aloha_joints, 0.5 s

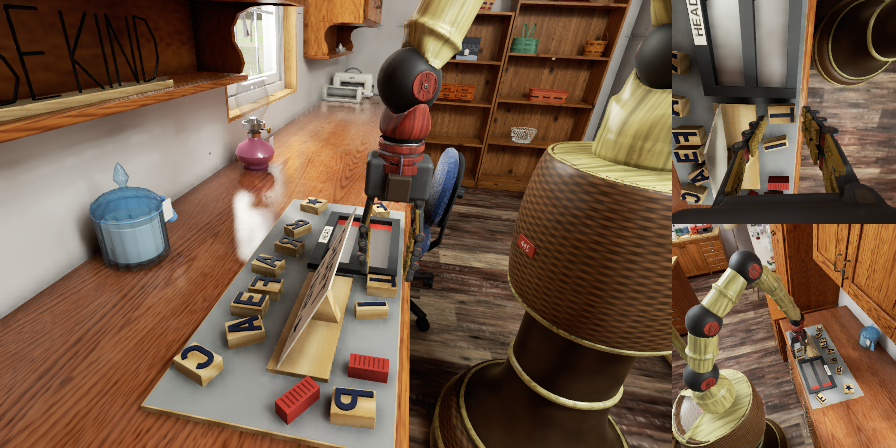R joints -16 27 24 104 0 25 -64, 530 146 68, 0 0 -100, -99 16 0, 58. Torso joints 228. Camera 656 652 396, -7 -89 -45, -100 6 4
[-0.283, 0.469, 0.417, 1.809, 0.001, 0.443, -1.124, 0.44, 0.228]

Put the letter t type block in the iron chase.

[-0.278, 0.511, 0.434, 1.783, 0.000, 0.409, -1.128, 0.44, 0.228]
